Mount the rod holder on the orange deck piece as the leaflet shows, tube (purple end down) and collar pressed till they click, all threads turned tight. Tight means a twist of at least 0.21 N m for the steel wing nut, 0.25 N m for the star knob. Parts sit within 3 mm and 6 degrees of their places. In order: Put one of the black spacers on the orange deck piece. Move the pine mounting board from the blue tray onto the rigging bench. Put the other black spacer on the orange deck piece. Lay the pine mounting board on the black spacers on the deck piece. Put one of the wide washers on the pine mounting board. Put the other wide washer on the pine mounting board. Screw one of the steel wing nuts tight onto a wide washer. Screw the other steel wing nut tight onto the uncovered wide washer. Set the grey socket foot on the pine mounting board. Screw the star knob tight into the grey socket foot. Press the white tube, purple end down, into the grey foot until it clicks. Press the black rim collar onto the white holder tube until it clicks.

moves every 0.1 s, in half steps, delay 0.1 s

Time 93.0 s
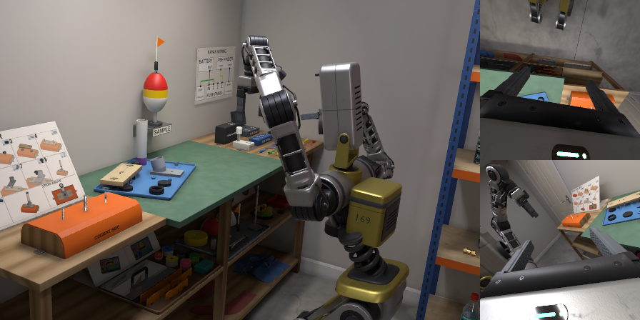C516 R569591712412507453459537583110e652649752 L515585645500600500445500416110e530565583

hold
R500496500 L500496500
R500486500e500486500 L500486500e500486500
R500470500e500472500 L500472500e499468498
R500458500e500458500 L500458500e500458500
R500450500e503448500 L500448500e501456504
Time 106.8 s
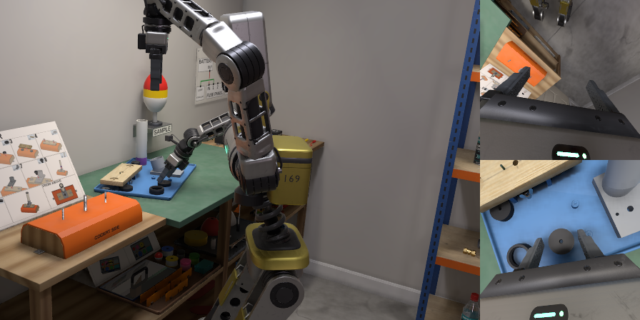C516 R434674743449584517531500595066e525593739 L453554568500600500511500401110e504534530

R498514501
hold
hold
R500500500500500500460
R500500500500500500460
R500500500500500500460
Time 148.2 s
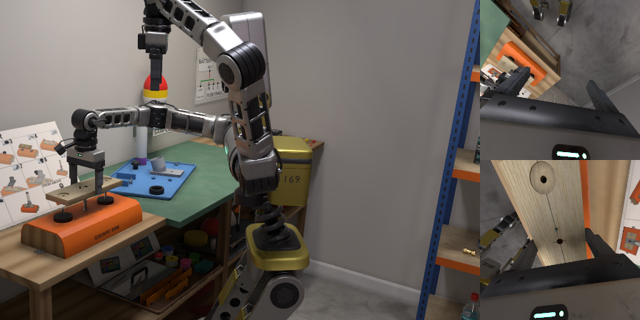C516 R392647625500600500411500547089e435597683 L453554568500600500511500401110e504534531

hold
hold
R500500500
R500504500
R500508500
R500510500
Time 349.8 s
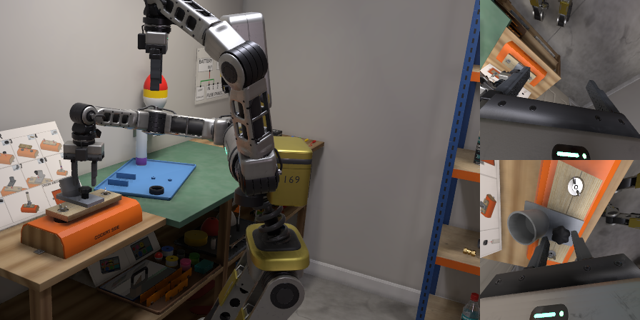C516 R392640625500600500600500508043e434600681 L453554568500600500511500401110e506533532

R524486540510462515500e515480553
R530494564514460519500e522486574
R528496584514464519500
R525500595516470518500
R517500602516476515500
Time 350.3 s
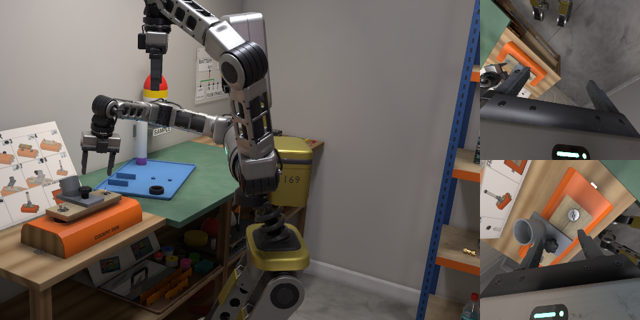C516 R398636638484598508590512541066e439597697 L453554568500600500511500401110e505533532

R513496603515480514500
R509494604515484511500
R506494604515488511500
R503492604514490509500
R500490603515490508500
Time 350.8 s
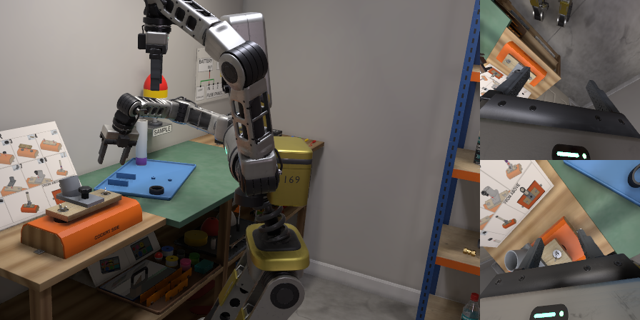C516 R402635670467593518579516560066e458598723 L453554568500600500511500401110e505533532

R499490605515492508500
R497490603514494507500
R497490603514496507500
R497488603514496507500
R497488603514496504500
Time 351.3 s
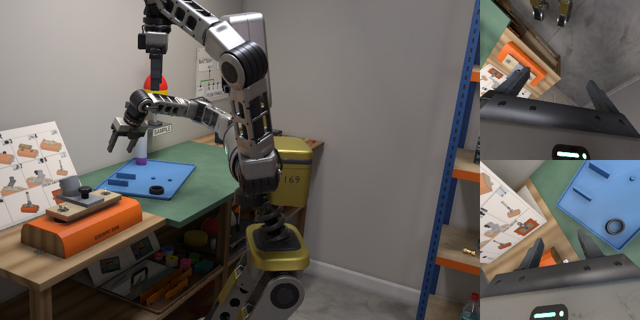C516 R402632699459587528573513567066e475600734 L453554568500600500511500401110e506533532

R496488605514498504500
R496488605514500504500
R496488605513500502500
R496488602514500501500
R496486602514500501500
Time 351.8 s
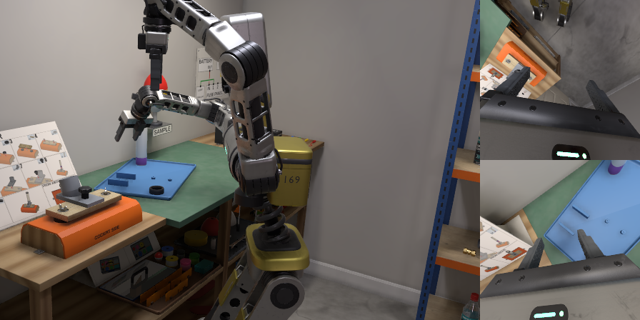C516 R401628728457582537572506569066e488601739 L453554568500600500511500401110e506533532

R496486605514502501500
R497488606514502501500
R497490603514502498500
R499488605514504498500
R497488603513508499500
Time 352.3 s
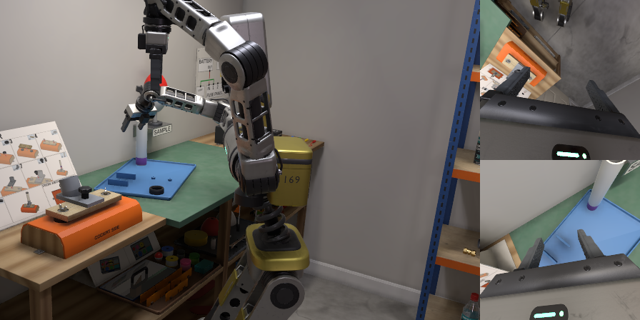C516 R400625757458577549573496569066e492601740 L453554568500600500511500401110e506533532

R500490603511512501500
R502494602508520506500
R502498602505526509500
R504504595505530512500
R503510582503530513500e479494494 Le500500500
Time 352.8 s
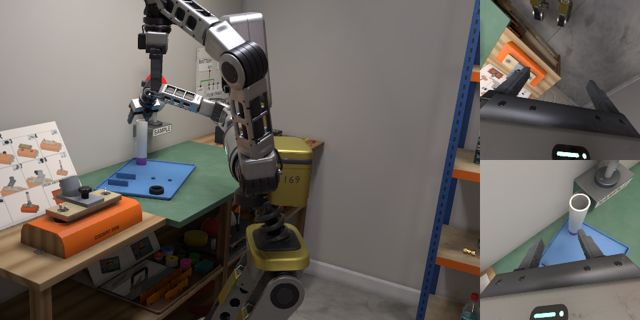C516 R401623786465571561584494555066e488601739 L453554568500600500511500401110e506533532

R500514561505524512500
R497514540504516510500
R497512518502508506500
R498504504501504502500
R499500498
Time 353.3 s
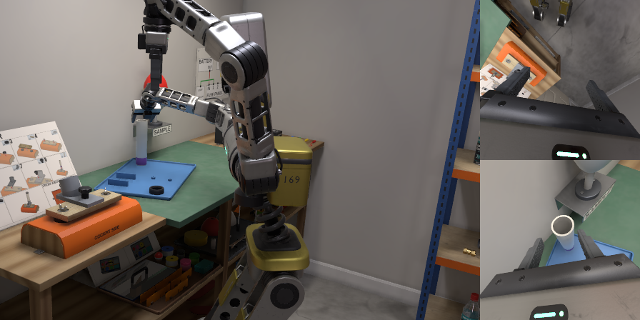C516 R401627798470567568592500540066e485601738 L453554568500600500511500401110e506533532

hold
hold
R505510506
R508520515498502501500
R501532528
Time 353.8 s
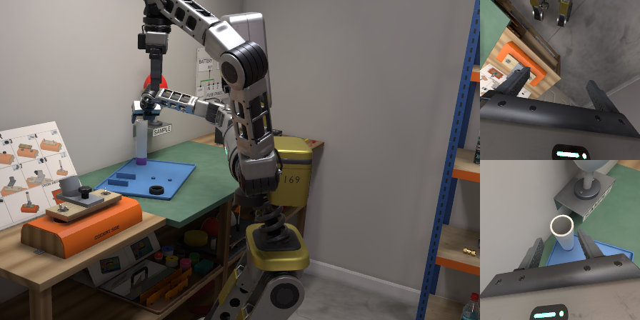C516 R402629800471567568592500539066e486601738 L453554568500600500511500401110e506533532

R488540535
R482542537
R483540536
R488530529
R493520519
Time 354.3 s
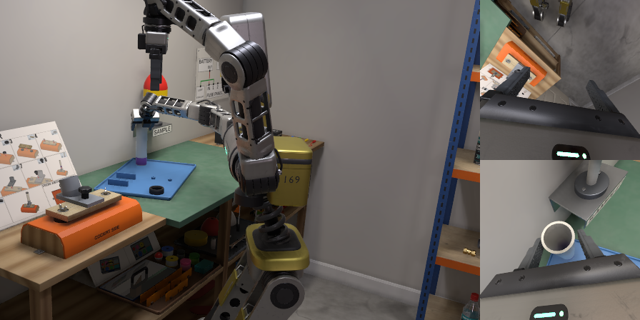C516 R399639809471567568592500539066e478603736 L453554568500600500511500401110e506533532

R497510508
hold
hold
R500500500500500500460
R498500501500500500460
R498500501500500500460
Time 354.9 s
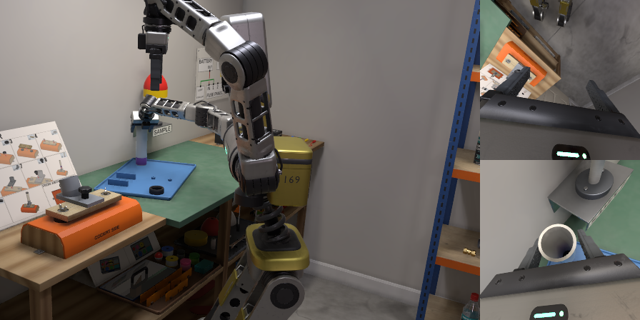C516 R398641811471567568592500539049e475603734 L453554568500600500511500401110e506533532

R500500500500500500490
R500500500500500500490
R500500500500500500490
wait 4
R500476500
R500454497
R498448489500496500500
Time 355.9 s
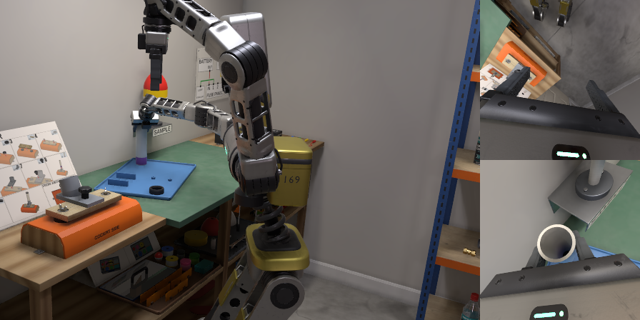C516 R398639811471567568592500539047e475603734 L453554569500600500511500401110e506533532

R494452478499490498500
R489456454496482498500
R482458428496476498500
R479460412495474497500
R478464405495474497500
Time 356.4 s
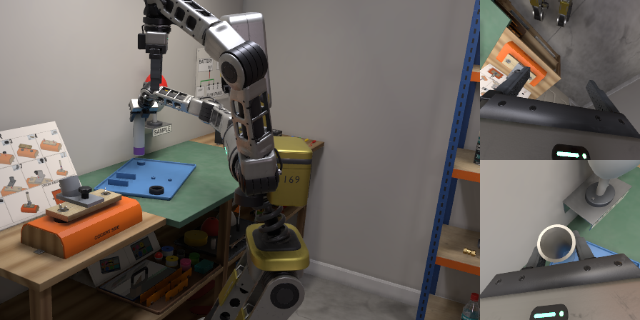C516 R395625798463570561585500552047e482600737 L453554568500600500511500401110e505533532

R475468402495472497500
R475472402492472497500
R475472399492472497500
R476474396493472495500
R476474396493470495500
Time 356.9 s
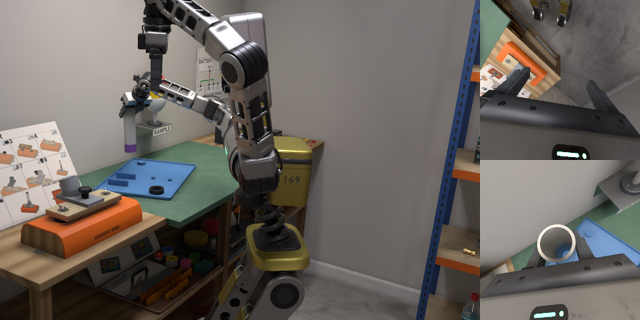C516 R389616771451574546569501572047e483599738 L453554568500600500511500401110e505533532

R476476396493470495500e486488493
R477474398492470497500e482482492
R477474398492470497500
R478474399492470494500
R475474399492472494500
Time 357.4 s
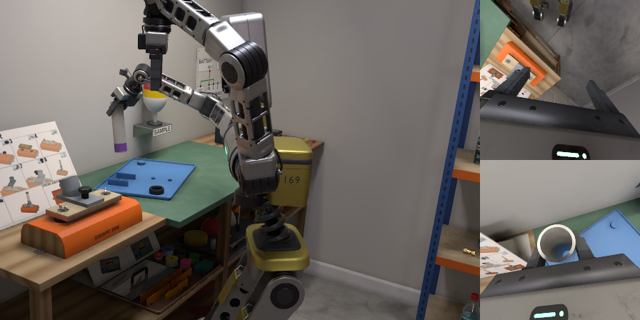C516 R383610746444578527548504587047e479596736 L453554568500600500511500401110e506534532

R475474399492472494500
R478474399492472497500
R480470401492474497500
R480470401492474494500
R478470399492476494500
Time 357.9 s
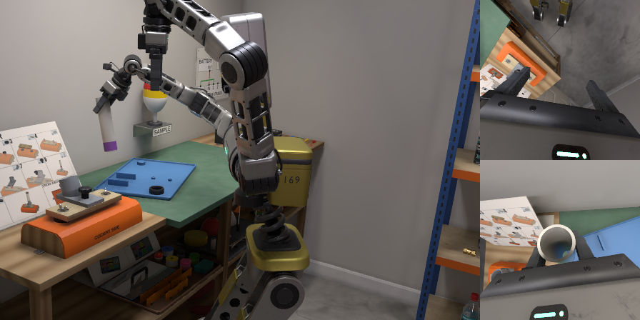C516 R376602715444583504522510597047e466591728 L453554568500600500511500401110e505534532

R480472401492478497500
R483474408492480497500
R485478420493482495500
R487486437495484497500
R492494454496488498500
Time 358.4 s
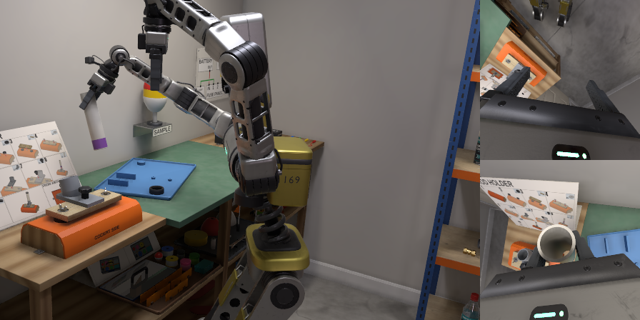C516 R371595690449585488502516599047e455587718 L453554568500600500511500401110e505534532

R496498477497494500500
hold
hold
R501500502
hold
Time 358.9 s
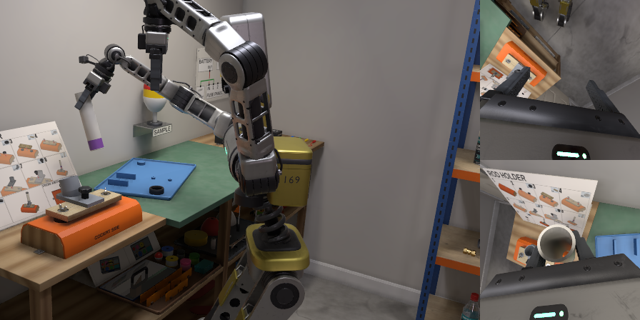C516 R370595686450585484499517598047e454586717 L453554568500600500511500401110e505534532

hold
R493502471
R487508440
R481512418e475488466
R479514409e469488455
R479512404
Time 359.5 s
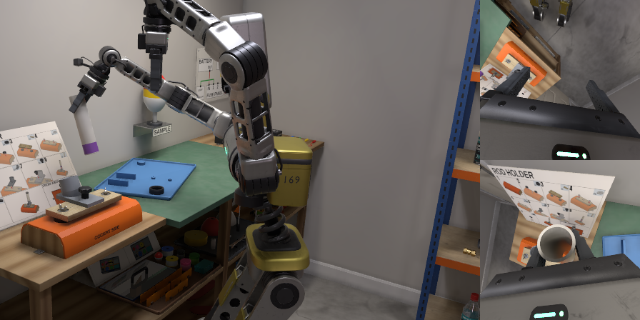C516 R366597672450585484499517598047e449585709 L453554568500600500511500401110e505534532

R478514402
R478512405
R479512409
R482510422
R487510440
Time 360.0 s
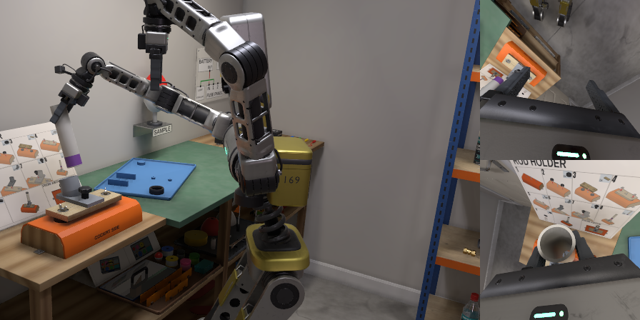C516 R361601648450585484499517598047e441584696 L453554568500600500511500401110e505534532

R495512461
R501516480
hold
R502502499
hold
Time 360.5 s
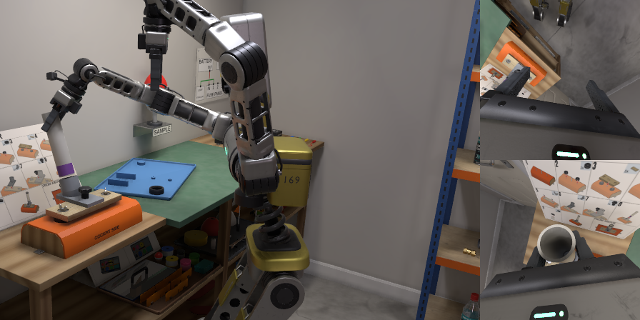C516 R359604639450585484499517598047e439584690 L453554568500600500511500401110e505534532

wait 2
R503504500
R503508500
R503510500
R504510499
R504510499
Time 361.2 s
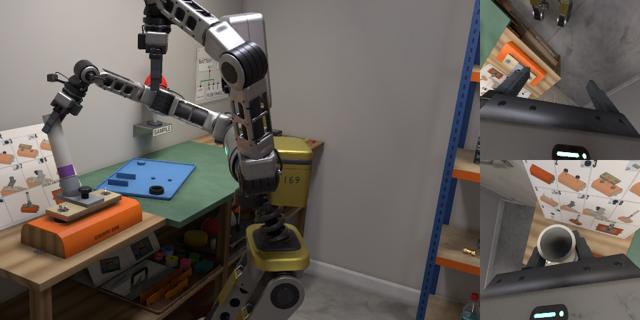C516 R360606638450585484499517598047e439586691 L453554568500600500511500401110e505534532

R503510497
R503510497
R503510497
R504510499
R504510499
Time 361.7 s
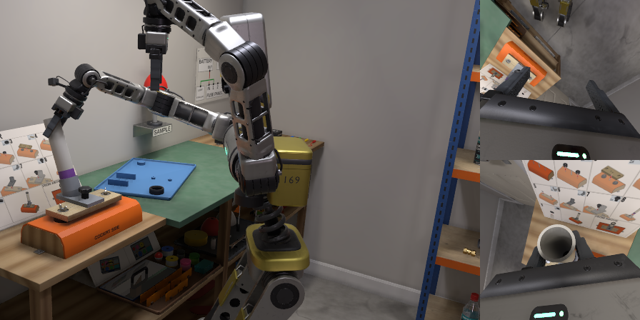C516 R361609638450585484499517598047e439587692 L453554568500600500511500401110e505534532

R504510499
R503508497
R503508497
R504510499
R503510500
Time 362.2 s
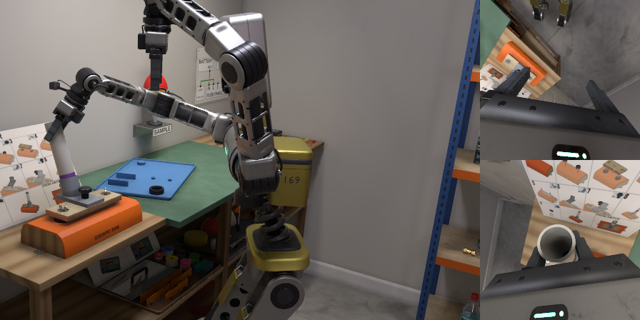C516 R362612637450585484499517598047e439588693 L453554568500600500511500401110e505534532

R504510499
R503510497
R503510497
R504510499
R504510499
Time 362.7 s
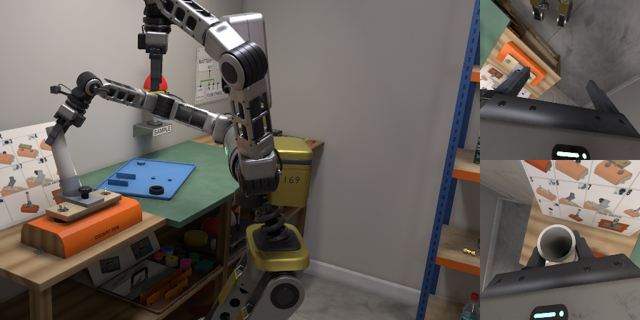C516 R363615637450585484499517598047e439590694 L453554568500600500511500401110e505534532

hold
hold
R503514497
R505518496
R505522496
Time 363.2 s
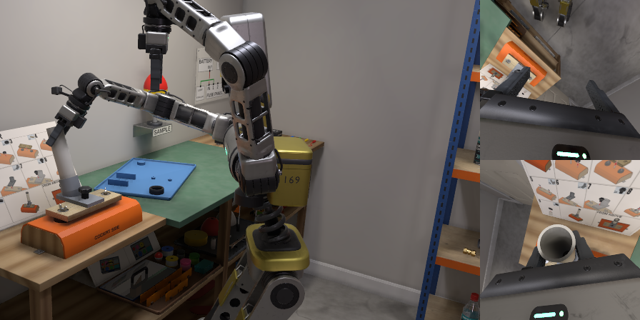C516 R363615637449585484499518598047e439590695 L453554568500600500511500401110e505534532

R505526496
R505528496
R509528495
hold
R506526495
R505520496
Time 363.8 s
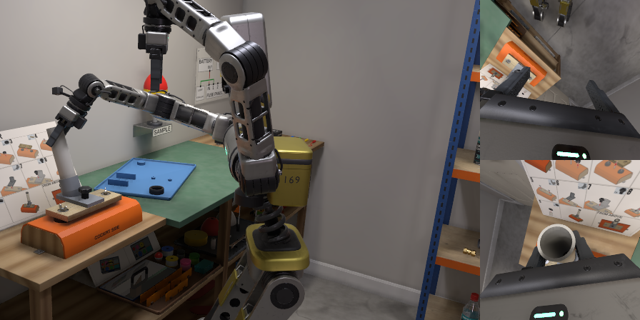C516 R363615637448584484499518598047e439590695 L454554568500600500511500401110e505534532

R503512497
R500504500
R500498500
R497496500
R497494500
R497494500502500499500
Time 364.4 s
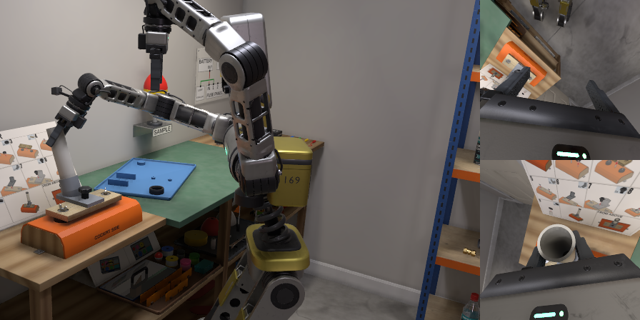C516 R363615637449585484498518598047e439590694 L454554568500600500511500401110e506534532

hold
hold
R500500500500500500500
hold
hold
hold
R499500498500500500519
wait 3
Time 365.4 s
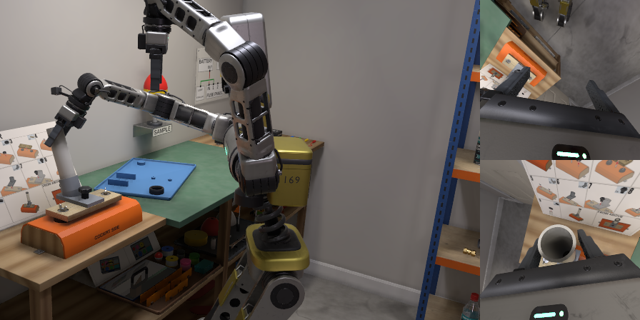C516 R363615637450585484498518598066e439590694 L453554568500600500511500401110e505534532

R504490502
R512464508502500499500
R521442511
R526434512
R530442513
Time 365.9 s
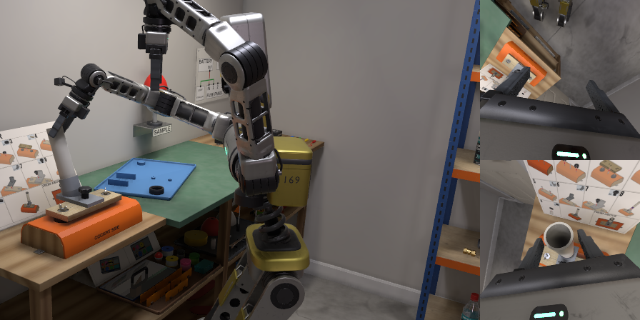C516 R366606638450585484498517598066e440587695 L453554568500600500511500401110e505534532

R534460518501498502500
R543480528502494506503
R559502546504492507500
R568518560504492507500
R566530570504490507500
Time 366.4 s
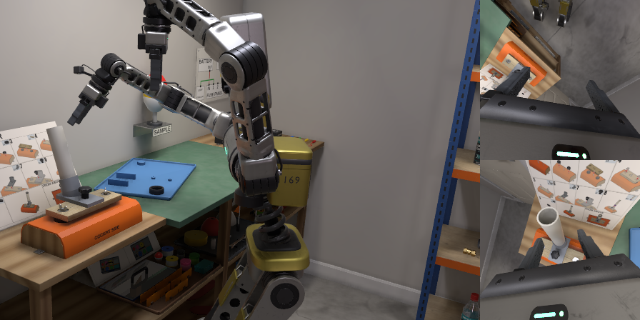C516 R379599647447583484493515599066e446585705 L453554568500600500511500401110e505534532

R562538576504490507500
R557544577504490505500
R553548579504488505500
R549550580504488505500
R547552578504490505500
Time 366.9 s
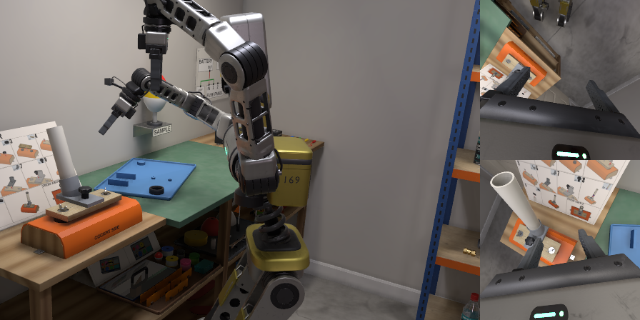C516 R395611668443580481483511598069e465594728 L453554568500600500511500401110e505534532

R546554577504490505500
R546556577504488505500
R546558574503488503500
R546560571503490503500
R548562570501490504500
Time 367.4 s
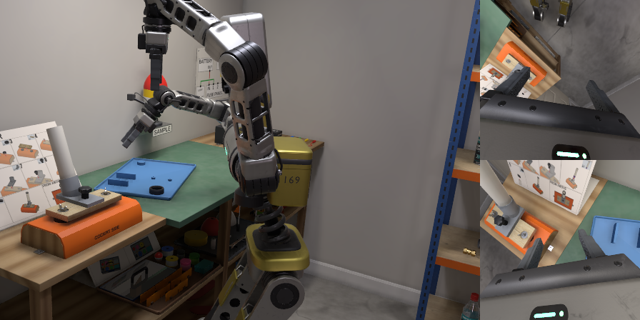C516 R410628691441578477471506596069e501601741 L453554568500600500511500401110e505534532

R548564570501490504500e603506503
R548564567503490503500e591506495
R548566564503490503500e584504490
R550568563503490503500e573504486
R549568558503490503500
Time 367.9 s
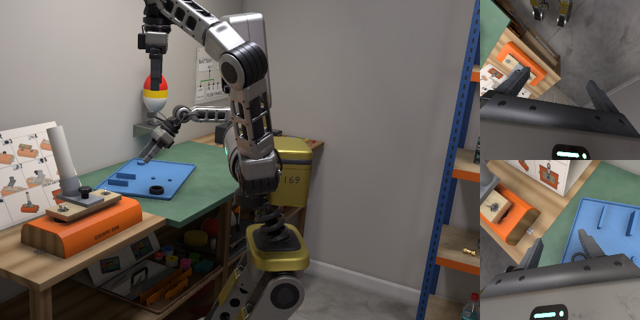C516 R423646709441576473462503592069e526602739 L453554568500600500511500401110e505534532

R545566551503490503500
R537560542503492503500
R527550527503494503500
R516534515503494500500
R507516508
